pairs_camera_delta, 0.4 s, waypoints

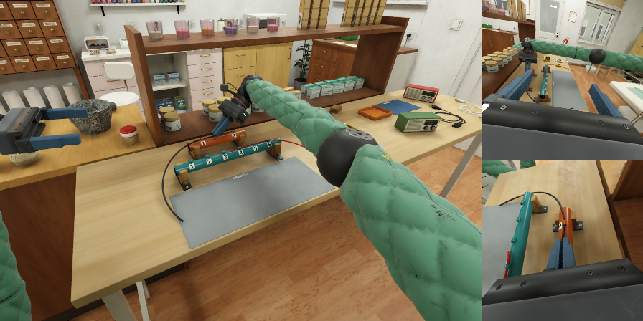R -88 -100 871, -63 78 -1, -59 -46 66, 3. L -344 -75 512, 93 -14 33, 35 57 -75, 110. Camera 1339, 0 -83 -57

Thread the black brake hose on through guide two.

R: position x=+11 y=-2 z=+3 rotation rx=-0.1 ry=-0.3 rz=+0.4 grip=-3 | L: position x=+0 y=+0 z=+0 rotation rx=+0.1 ry=+0.0 rz=+0.0
